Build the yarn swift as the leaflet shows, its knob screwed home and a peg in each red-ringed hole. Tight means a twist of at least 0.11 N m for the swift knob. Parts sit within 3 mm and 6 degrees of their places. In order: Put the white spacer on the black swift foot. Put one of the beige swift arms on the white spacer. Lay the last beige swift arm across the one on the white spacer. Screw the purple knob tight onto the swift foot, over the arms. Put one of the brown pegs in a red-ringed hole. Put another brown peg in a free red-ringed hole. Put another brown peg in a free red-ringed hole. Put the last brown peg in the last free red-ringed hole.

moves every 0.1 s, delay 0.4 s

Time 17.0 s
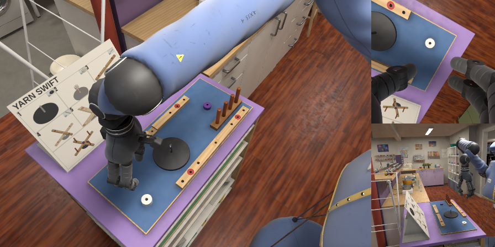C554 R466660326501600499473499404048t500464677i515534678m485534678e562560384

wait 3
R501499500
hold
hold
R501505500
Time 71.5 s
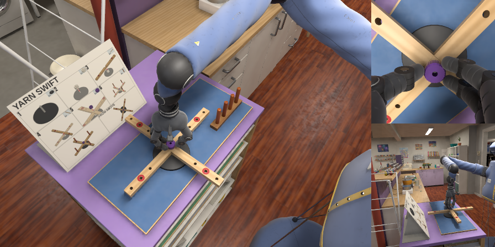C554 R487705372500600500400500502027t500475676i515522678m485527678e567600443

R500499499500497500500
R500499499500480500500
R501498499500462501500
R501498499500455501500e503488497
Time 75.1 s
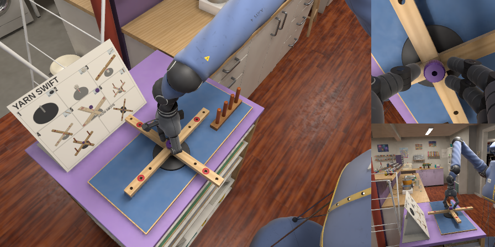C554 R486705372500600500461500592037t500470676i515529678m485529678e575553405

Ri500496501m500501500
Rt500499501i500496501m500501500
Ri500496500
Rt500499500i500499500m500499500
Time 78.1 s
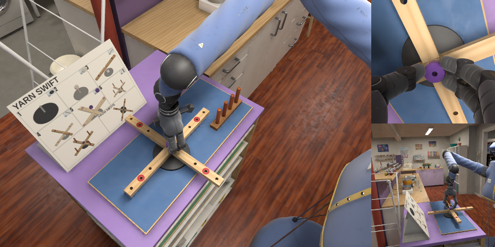C554 R487705374500600500533500406022t500477676i515520678m485524678e570585436

R500501497500547500500
R499501498500546500500e496516504
R499501498499546500500
R499501498499546500500e497515505
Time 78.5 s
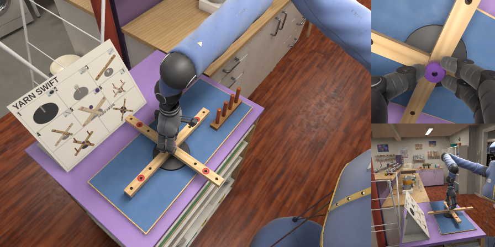C554 R488705373500600500459500409022t500478676i515520678m485524678e569591440

R499501498500546500500
R499501499500539500500
R499501499500521500500
hold
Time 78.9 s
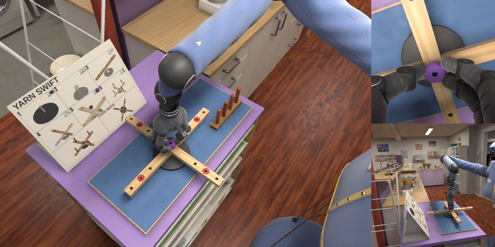C554 R488705372500600500409500458022t500477676i515520678m485524678e568598442

hold
Rt500511496i500492497m500491497
Rt500504499i500497499m500496499
Rt500499500i500501500m500501500
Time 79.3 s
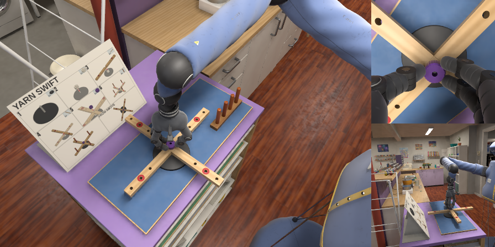C554 R487705372500600500400500502022t500477676i515520678m485524678e567602443

Rt500498500i500502500m500502500
Rt500497500i500503500m500503500
Rt500496500i500504500m500504500
Rt500495500i500508500m500505500
Rt500496500m500502500
Ri500504500
hold
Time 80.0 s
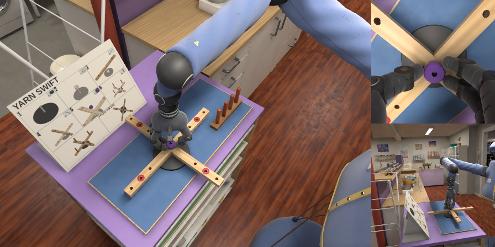C554 R487706372500600500400500502028t500474676i515523678m485527678e567602443

R501499499500499500500
R501499499500484500500
R501499499500465500500e502490497
R501498500501456500500
R501498499501454501500
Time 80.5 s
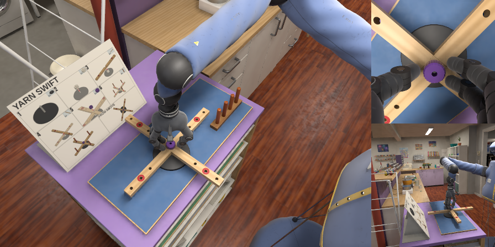C554 R487706372500600500400500502038t500470676i515529678m485530678e567602443

R500499499500454500500e502490497
R500499500500454500500
R500498500500453500500e502487494
R500499500500452500500
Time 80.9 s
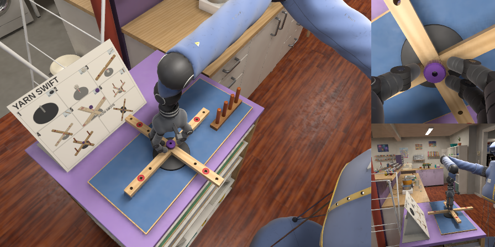C554 R488705373500600500409500459038t500469676i515529678m485530678e568598442

R499498500500452501500
R500499499500452500500e502486493
R500499499501452500500
R499498499501452501500
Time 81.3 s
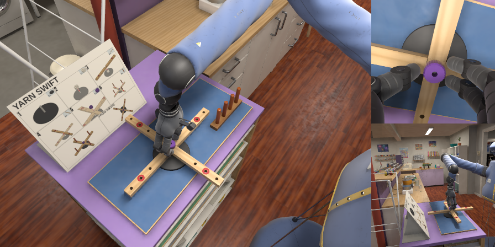C554 R488706373500600500459500409038t500469676i515529678m485530678e569593440

R499498499500452501500e502486491
R499498499500452500500
R499498499500452500500
R499499498500451500500e501485488
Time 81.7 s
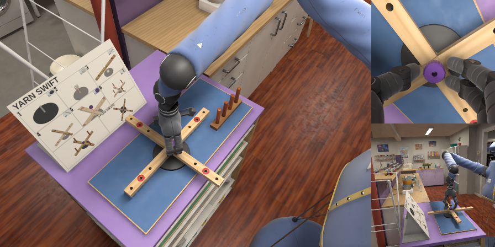C554 R487706374500600500532500405038t500469676i515529678m485530678e570586437

R499499498500451501500
R499498498500452501500
R500498498501452501500e501485485
R500498497501451500500
